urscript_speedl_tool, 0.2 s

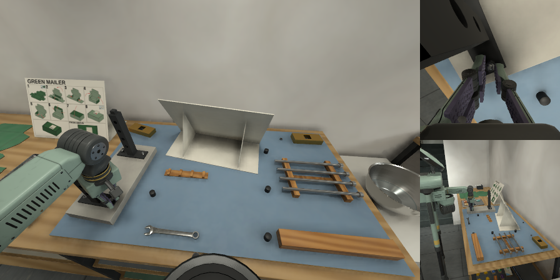R -323 488 267, -17 98 3, 57 8 82, 13. Base. Camera 556, 0 66 75, 100 0 0

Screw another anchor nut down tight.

speedl(in_tool([0.002, -0.006, 0.001, 0.01, 0.00, 1.95]), a=5)
rq_move(229)
set_base([0.000, 0.000, 0.00])
